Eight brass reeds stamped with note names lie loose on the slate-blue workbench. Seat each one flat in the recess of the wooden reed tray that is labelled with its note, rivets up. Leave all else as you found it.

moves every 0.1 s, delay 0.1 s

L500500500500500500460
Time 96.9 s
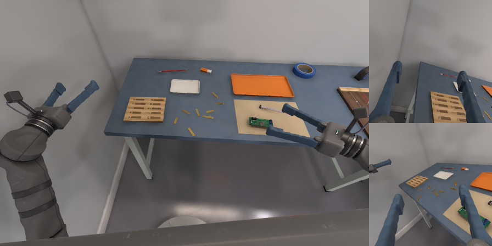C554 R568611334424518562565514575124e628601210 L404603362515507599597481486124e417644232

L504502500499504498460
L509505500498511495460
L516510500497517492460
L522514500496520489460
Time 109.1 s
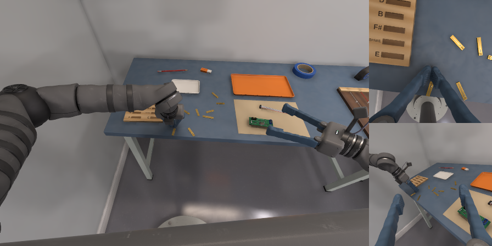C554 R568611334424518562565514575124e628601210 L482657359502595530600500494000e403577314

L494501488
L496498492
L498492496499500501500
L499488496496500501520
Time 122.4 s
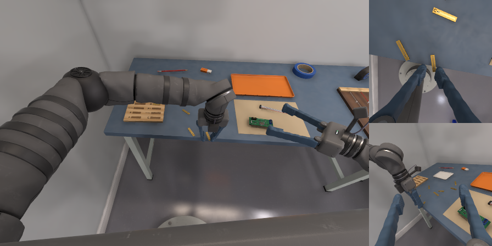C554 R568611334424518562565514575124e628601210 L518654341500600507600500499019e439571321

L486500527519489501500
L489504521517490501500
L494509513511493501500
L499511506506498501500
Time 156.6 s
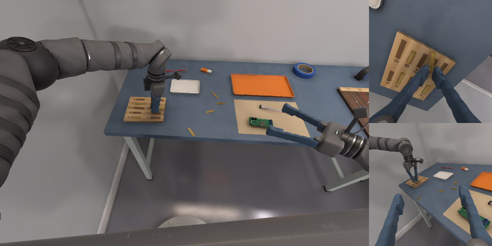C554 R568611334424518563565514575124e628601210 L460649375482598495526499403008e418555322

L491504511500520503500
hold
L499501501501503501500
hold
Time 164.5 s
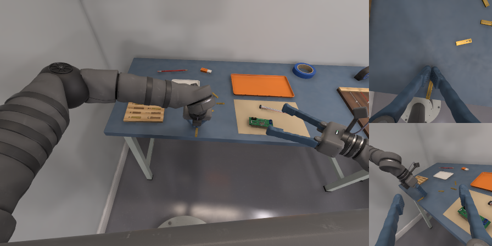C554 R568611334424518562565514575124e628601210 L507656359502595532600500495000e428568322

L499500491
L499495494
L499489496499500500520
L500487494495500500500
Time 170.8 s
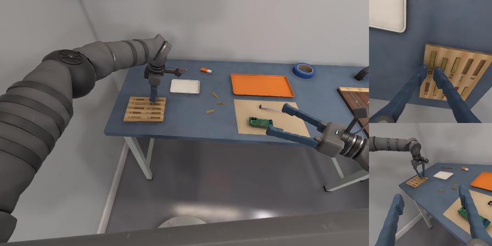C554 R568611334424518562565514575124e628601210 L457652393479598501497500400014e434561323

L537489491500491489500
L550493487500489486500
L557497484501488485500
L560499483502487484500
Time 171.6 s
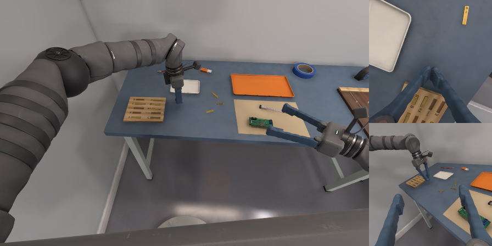C554 R568611334424518562565514575124e628601210 L491648385510599503523501403000e431561323

L555503485505487484500
L549504487505488484500
L538505490505489486500e489521496
L527506493505491488500
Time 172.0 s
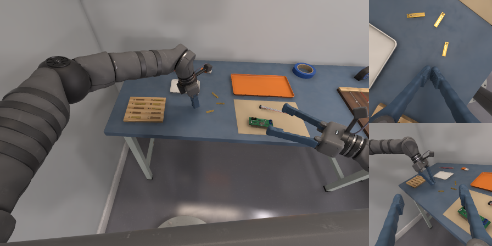C554 R568611334424518562565514575124e628601210 L510649380526596511538500407000e430565322

L515504496503494492500
hold
hold
hold
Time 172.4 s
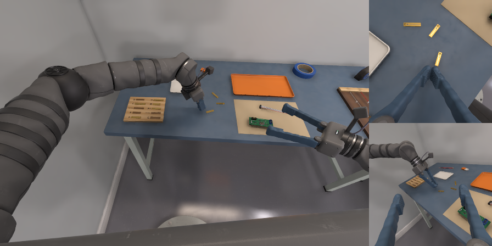C554 R568611334424518562565514575124e628601210 L515651378533593516544500410000e427570321

L511501498
L524502496
L537504494
L541506494
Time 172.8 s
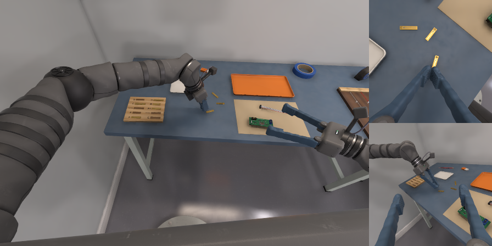C554 R568611334424518563565514575124e628601210 L520651378534593516544500410000e429571321

L537508495
L530510496
L518511498
L508512501501498500500
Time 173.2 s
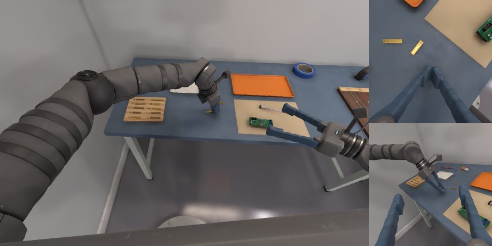C554 R568611334424518562565514575124e628601210 L532654376534593516544500410000e441573321

L500509506501491499500
L497505511501483499500
L494502516501473499500
L491502519501466500500
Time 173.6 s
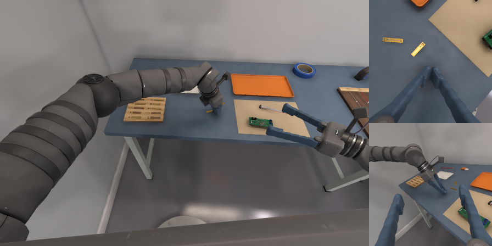C554 R568611334424518562565513575124e628601211 L533656378532593521555500416000e444575321

L488502519501461500500
L486502518501459500500
L483502517501461500500
L482502515500466500500
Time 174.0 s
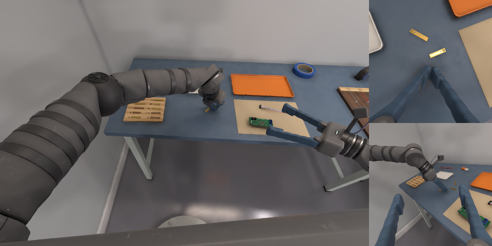C554 R568611334424518563565514575124e628601211 L529656384520592533586500449000e447574320

L482502511500477500500
L482502509
L484502505
L487501503
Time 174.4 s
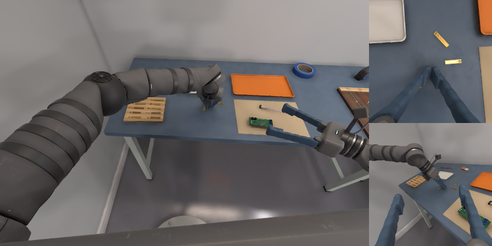C554 R568611334424518562565514575124e628601211 L523656387511592537596499472000e449573320

L494496501
L498491502500499501500
L498489509499494500500
L493490519499488500500
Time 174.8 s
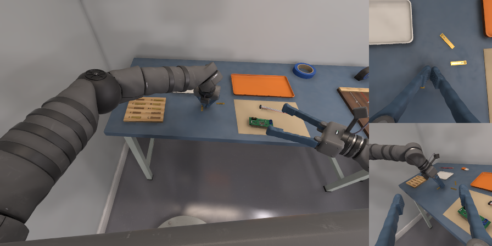C554 R568611334424518562565514575124e628601210 L521655388510592537596500473000e446572321

L487495528500484500500
L485497529500484500500
L489499520500488500500
hold
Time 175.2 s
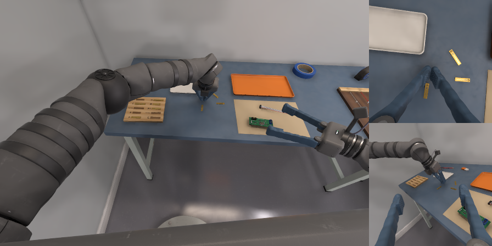C554 R568611334424518563565514575124e627601210 L517653397504593537600499491000e451571320

hold
L500500501501500501500
hold
hold
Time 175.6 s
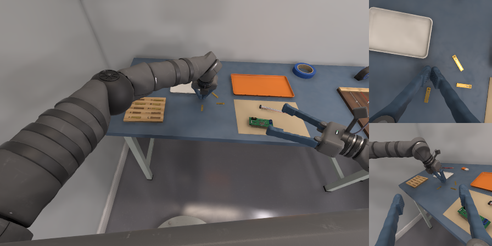C554 R568611334424518562565514575124e628601210 L516653398503593538600500494000e454571320

L498501491
L497501482
L496503478
L496505479
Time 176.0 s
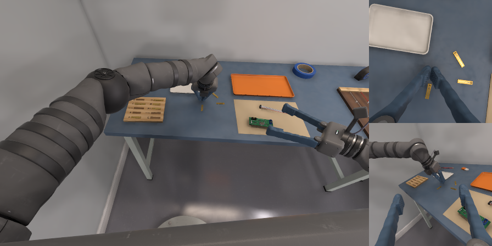C554 R568611334424518562565514575124e628601210 L515653395502592538600500494000e451571320

L497510486
L498513492
L499512492499500500500
L499507486
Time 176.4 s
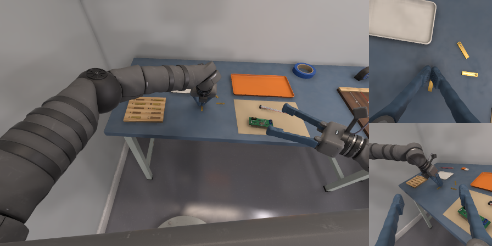C554 R568611334424518562565514575124e628601211 L514656390502592539600500494000e446571321

L497507474498500500500
L496507463497500500500
L494507453496500501500
L493508447
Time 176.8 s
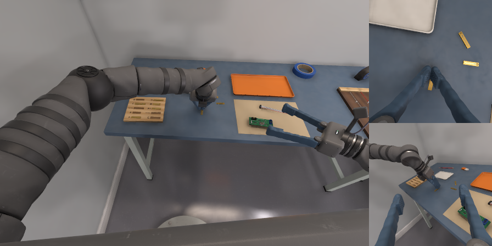C554 R568611334424518562565514575124e628601211 L514655382503592538600499494000e442570322

L492508443495500501500
L492508442495500501500
L492508444495500501500
L493508448495500501500
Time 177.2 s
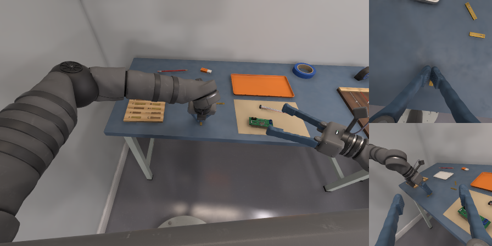C554 R568611334424518562565514575124e628601210 L512656364503594535600499494000e434568322

L493508456
L494507465497500501500
L496501477
L498496489
